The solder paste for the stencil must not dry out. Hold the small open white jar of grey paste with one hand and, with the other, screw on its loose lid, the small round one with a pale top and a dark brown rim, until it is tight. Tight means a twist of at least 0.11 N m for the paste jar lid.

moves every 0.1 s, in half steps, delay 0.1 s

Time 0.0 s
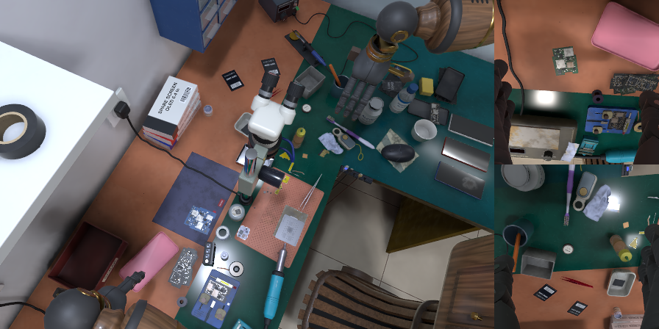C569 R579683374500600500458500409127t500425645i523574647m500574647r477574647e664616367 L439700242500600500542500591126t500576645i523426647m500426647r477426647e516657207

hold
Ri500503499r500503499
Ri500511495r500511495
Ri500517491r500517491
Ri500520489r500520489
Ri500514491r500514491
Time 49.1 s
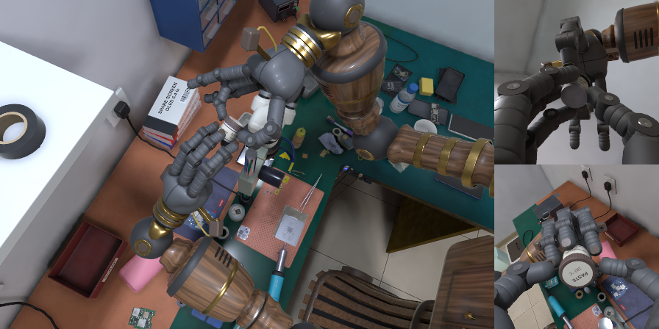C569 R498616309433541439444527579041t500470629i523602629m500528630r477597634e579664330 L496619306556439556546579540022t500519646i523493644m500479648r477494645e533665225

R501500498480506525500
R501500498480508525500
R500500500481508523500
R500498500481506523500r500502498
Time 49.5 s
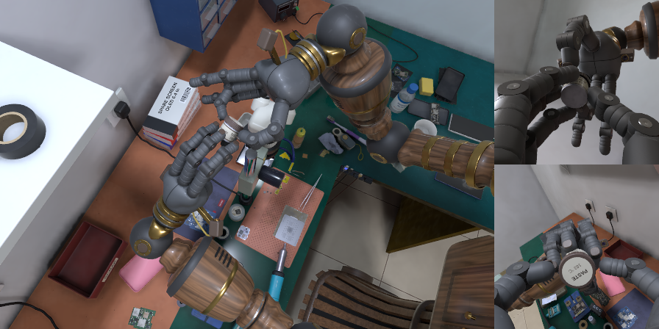C569 R498615309425522438444528578041t500470629i523602629m500528630r477601631e588671331 L496619306556439556546579540022t500519646i523493644m500479648r477494645e533665225

R500500500480506525500
R501500498481506526500
R501500498482506524500r500502498
R500498500486506517500
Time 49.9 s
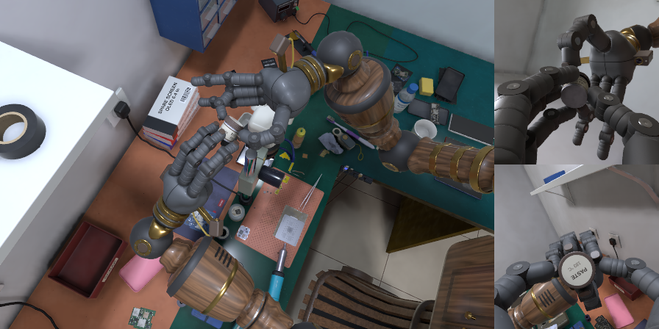C569 R497614309420497440442528576041t500470629i523602629m500528630r477601631e600680328 L496619306556439556546579540022t500519646i523493644m500479648r477494645e533665225

Rr500503497
hold
R501500498
Rt500501500r500502498
R502500501504506501500t500509500m500491500
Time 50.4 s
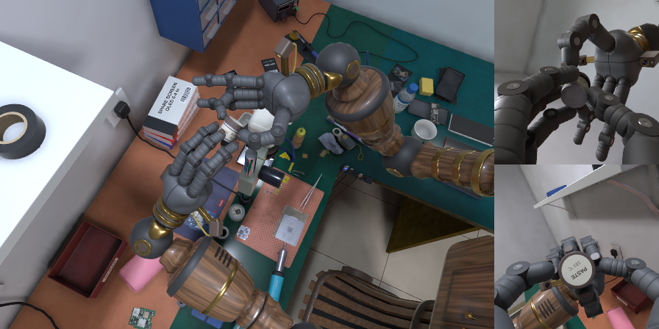C569 R497614309419492442442529576041t500471629i523602629m500528630r477600631e601681326 L496619306556439556546579540022t500519646i523493644m500479648r477494645e533665225

R500498503513514503500t500511500m500488500
R502498501514516502500t500501500m500499500
Rt500501498i500497503m500497498r500501499
Rt500504497i500494505m500493495r500498502
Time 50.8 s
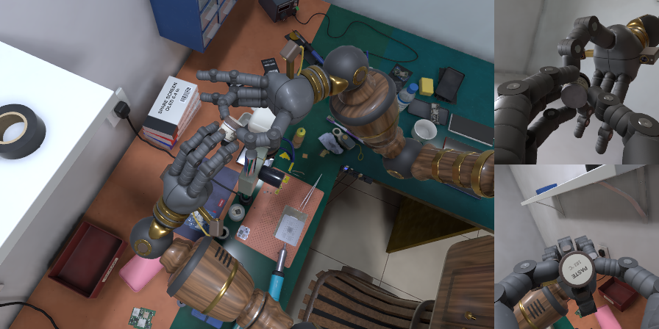C569 R497614310414496449449522583031t500475629i523602630m500524630r477600632e602682325 L496619306556439556546579540022t500519646i523493644m500479648r477494645e533665225

Rt500506497m500490495r500495504
Ri500494505r500493505
Rt500508498i500494505m500490497r500493505
Rt500508497i500493505r500493505
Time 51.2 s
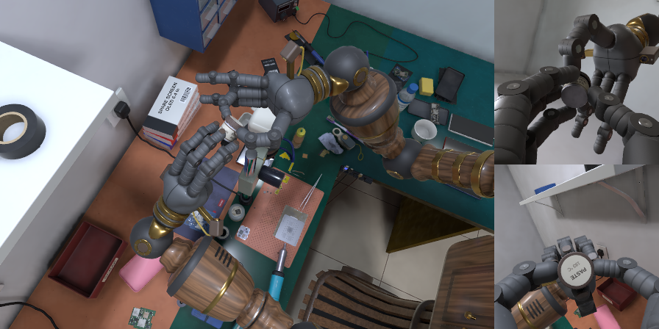C569 R497614310414496449449523583028t500476628i523595635m500521629r477593637e602682325 L496619306556439556546579540022t500519646i523493644m500479648r477494645e533665225

Ri500493505r500493504
Rt500508497m500489496r500494504
Ri500494503
Rr500495502 Lm500517495
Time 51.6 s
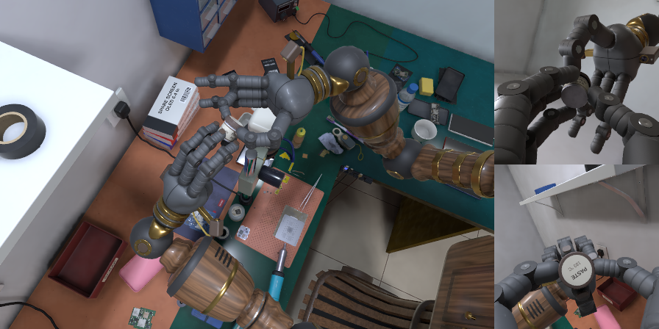C569 R497614310414496449449523583027t500477628i523589640m500521630r477586641e602682325 L496619306556439556546579540022t500519646i523493644m500479648r477494645e533665225

Ri500496502r500497501 Lt500494498m500508498
Ri500495503r500498501 Lt500501500m500499500
Ri500494503r500496502 Lt500502500i500498500m500499500r500498500
Lt500503500i500497500m500497500r500497500
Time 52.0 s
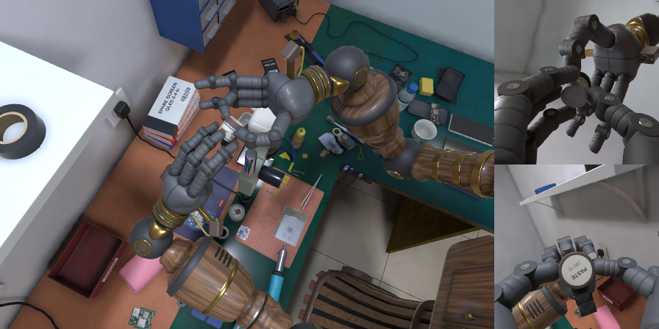C569 R497614310414496449449523583027t500477628i523582644m500521630r477583643e602682325 L496619306556439556546579540025t500520646i523493644m500477648r477494645e533665225

Lt500504499i500495500m500497499r500495500
Lt500508499i500487501m500493499r500486501
Lt500514499i500479502m500487499r500475502
R500498500t500505498i500498500m500493497r500498500 Li500480502m500490499
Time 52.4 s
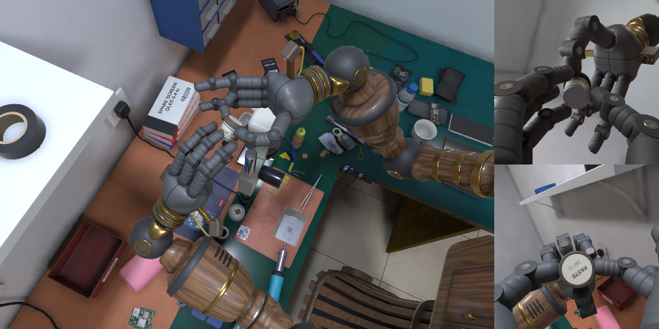C569 R497614310414496449449522583027t500477628i523579645m500521630r477579645e602682325 L496619306556439556546579540034t500525646i523485645m500473648r477486645e533665225

Rt500503499i500499500m500496498 Lt500508499i500486501m500495499
Ri500501500r500500499 Lm500500499
Ri500502499m500495498r500502499 Li500496500
Ri500502499 Lm500501500
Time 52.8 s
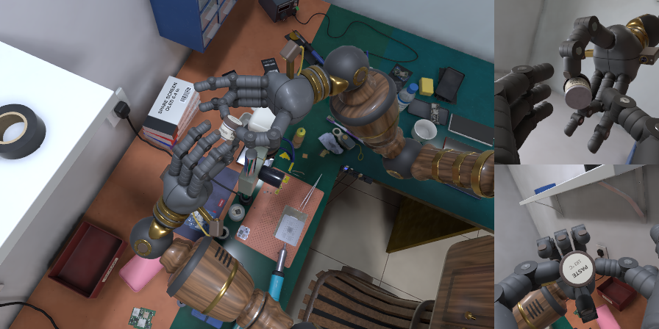C569 R497614310414496448449522583028t500477629i523579645m500523630r477578644e602682326 L496619306556439556546579540050t500535645i523468646m500467646r477467646e533665225

hold
hold
R508492506
R517482517
R518486538501502496500
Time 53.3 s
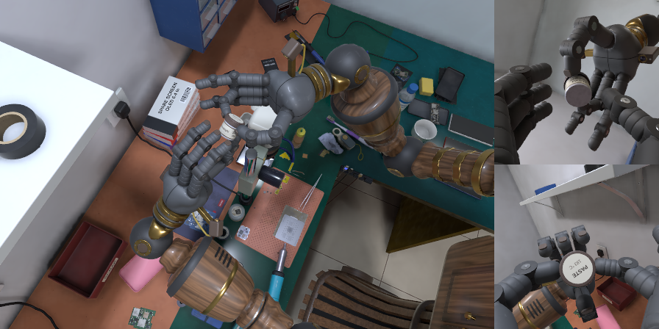C569 R499613311414496449449522583028t500477629i523580644m500522630r477579644e603680329 L495619306556439556546579540050t500535645i523467646m500467647r477467646e533665225

R511502561503504490500
R499522577504506485500
R485540584503508481500
R478548586504510480500
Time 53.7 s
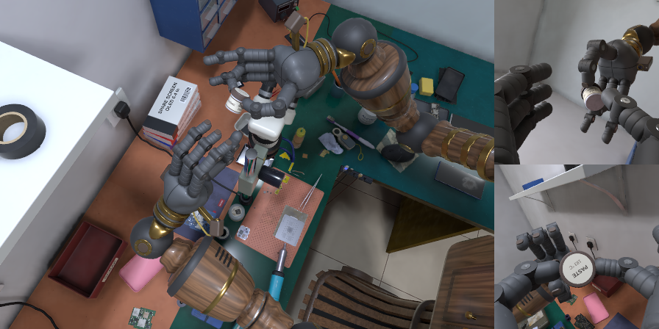C569 R499617327412506452455526586028t500477629i523580644m500522630r477579644e610673341 L496619306556439556546579540050t500535645i523467646m500467647r477467646e533665225

R478546586505510481500
R480546587505512481500m500493498
R481546588505514481500t500504499i500499501m500492497
R484546588505514481500t500505498m500490496r500499501
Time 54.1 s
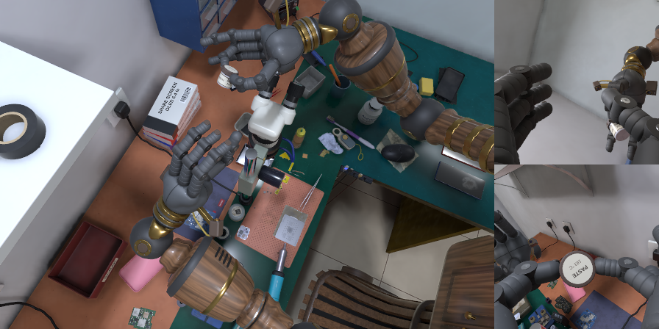C569 R494628347411520460466528590028t500477629i523580644m500522630r477579644e610668347 L496619306556439556546579540050t500535645i523467646m500467647r477467646e533665225

R485548587505514481500t500504498i500498501m500492496
R485554584505514481500t500505498m500491496
R488560581504514480500t500506498m500490496
R492568572505512478500t500507497m500489495r500499500
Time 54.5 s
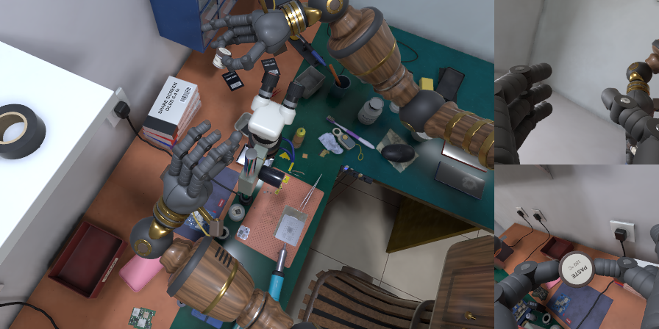C569 R491638363411533468477529593027t500477629i523578645m500522630r477579645e608665349 L496619306556439556546579540050t500535645i523467646m500467647r477467646e533665225

R495574566508512478500
R500580557508512478500t500508497m500488495
R503586547507510479500
R505590538508508481500
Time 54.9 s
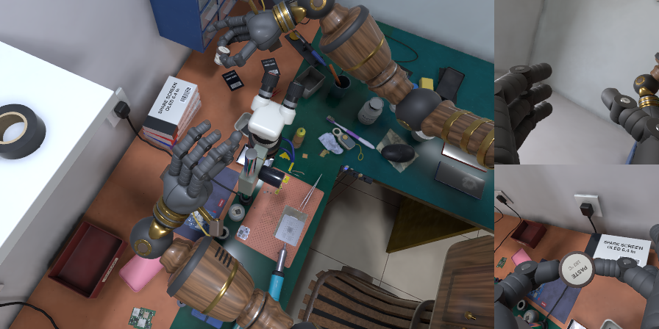C569 R491656378415548477490528596027t500478629i523578645m500521630r477577645e605664349 L496619306556439556546579540050t500535645i523467646m500467647r477467646e533665225

R507594532511508481500
R507598526511508483500
R505598522513508485500
R502598520514508486500t500506497m500490496
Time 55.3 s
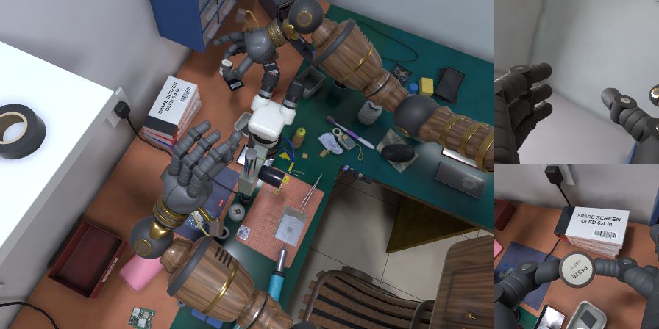C569 R492680385422561487499520598027t500478629i523578645m500522630r477578645e604668345 L496619306556439556546579540050t500535645i523467646m500467647r477467646e533665225

R497600519516506487500t500507497m500488496
R491600514517506486500m500488495
R485598511519506487500
R476596504520502485500
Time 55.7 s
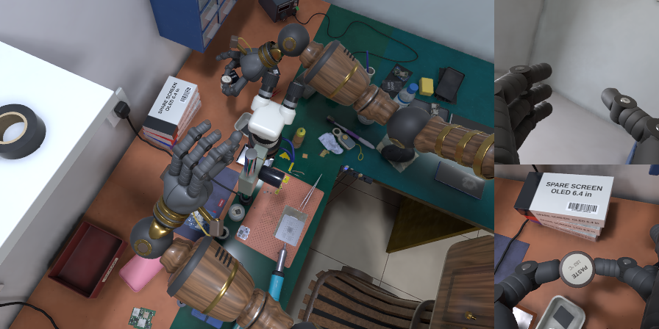C569 R490703389428570498505508600027t500478629i523578645m500522630r477578645e600671339 L496619306556439556546579540050t500535645i523467646m500467647r477467646e533665225

R468594497521500484500
R464590491520500485500
R463586488516498490500
R471570491511498493500
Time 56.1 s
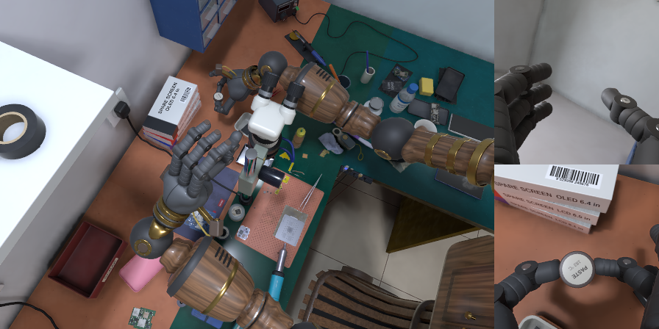C569 R483723388436576507504494600027t500478629i523578645m500522630r477578645e589670332 L496619306556439556546579540050t500535645i523467646m500467647r477467646e533665225

R481548497
R489530501
R494520501
R497510500t500506497m500490495
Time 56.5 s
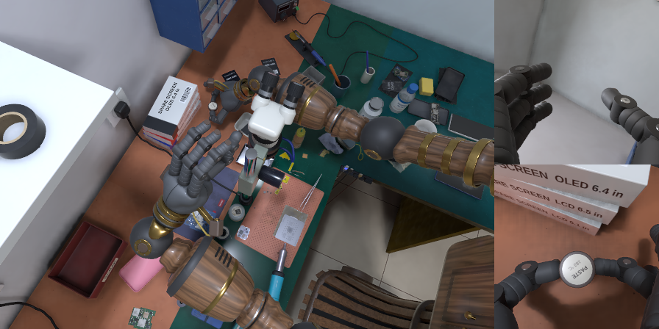C569 R480731388437577509503492600027t500478629i523578645m500522630r477578645e583667331 L496619306556439556546579540050t500535645i523467646m500467647r477467646e533665225

Rt500504498i500499500m500493497
Rt500503499i500501500m500495498r500501500
Ri500502499
Rm500494498r500502499
R500500500
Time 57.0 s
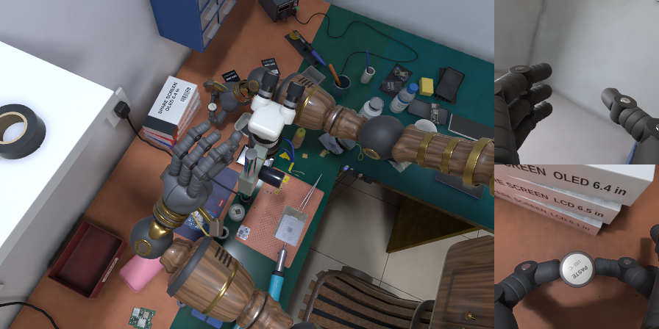C569 R480732388437577509503491600028t500477629i523579645m500522630r477579645e582666331 L496619306556439556546579540050t500535645i523467646m500467647r477467646e533665225

R500504500
R500506500
R501506498
R501504498
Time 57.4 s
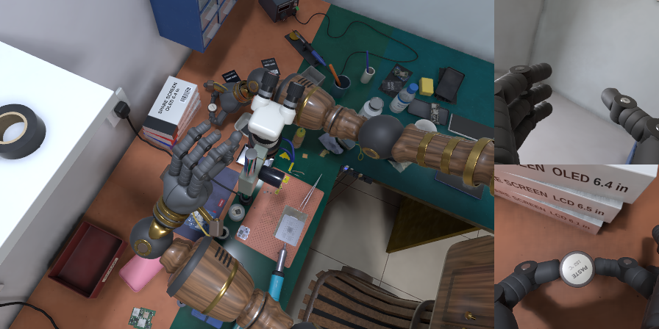C569 R480734388437577509503491600028t500477629i523579644m500522630r477580644e581665331 L496619306556439556546579540050t500535645i523467646m500467647r477467646e533665225

R501504498
R500504500
R500504500t500504498
R500504500t500505498m500492497r500499501
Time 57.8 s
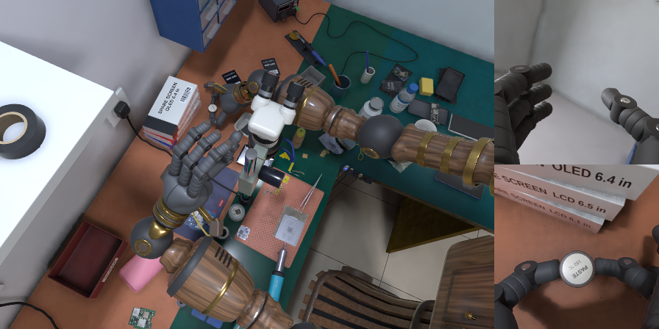C569 R480734388437577509504491600028t500477629i523579644m500522630r477580644e581665332 L496619306556439556546579540050t500535645i523467646m500467647r477467646e533665225

R500506500i500499501m500491496
R501508498t500506498m500489496r500498501
R500500500t500507497m500488495
hold
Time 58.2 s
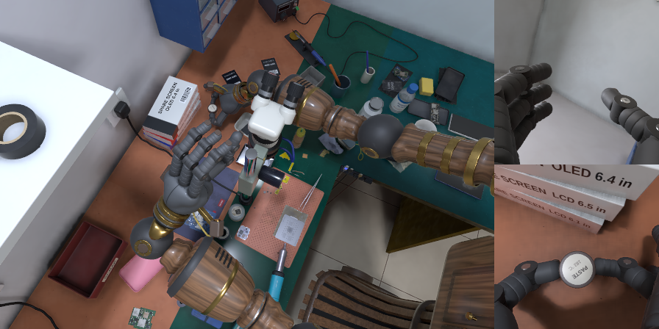C569 R480734388437577510504491600027t500478629i523579645m500522630r477580644e581664331 L496619306556439556546579540050t500535645i523467646m500467647r477467646e533665225

Ri500499500
Rr500498501
hold
hold
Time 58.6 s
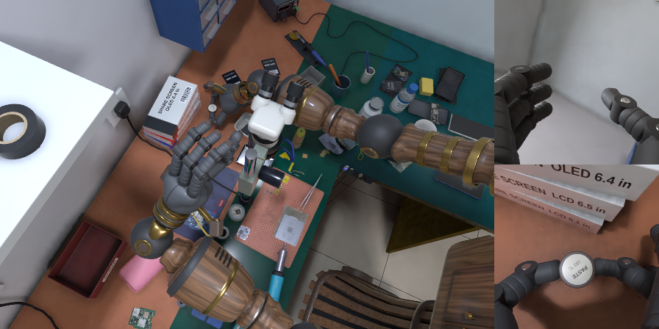C569 R480734388437577509504491600027t500478628i523578645m500522630r477580644e581664332 L496619306556439556546579540050t500535645i523467646m500467647r477467646e533665225

Rt500505498m500492497r500499501
R501500498t500501499m500497499r500499500
Rt500499500m500501500r500500499
Rt500498500m500502500r500499500
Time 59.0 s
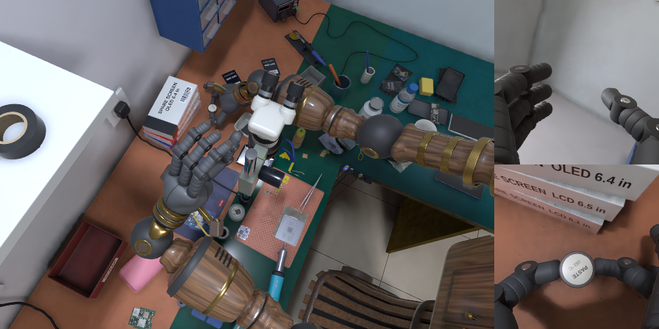C569 R480734388437577509504491600027t500477629i523578645m500522630r477580644e581665331 L496619306556439556546579540050t500535645i523467646m500467647r477467646e533665225

Rt500496500m500503500r500500501
Rt500495501i500502499m500504500r500500501
Rt500488503i500512494m500511503r500510495
Rt500490503i500517491m500509503r500514491
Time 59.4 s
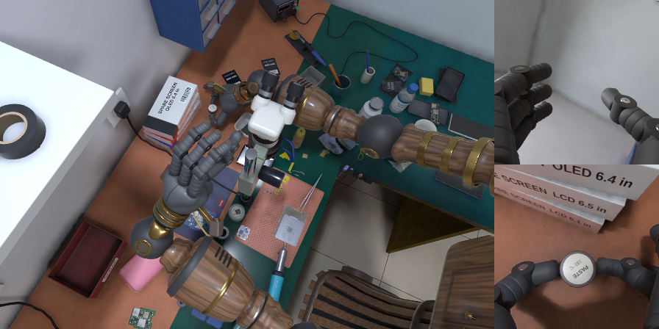C569 R480734388437577509503491600034t500474629i523578645m500525630r477580644e581665331 L496619306556439556546579540050t500535645i523467646m500467647r477467646e533665225

Ri500516490r500516490
Ri500512491r500515489
Ri500505496
Ri500505496r500506495
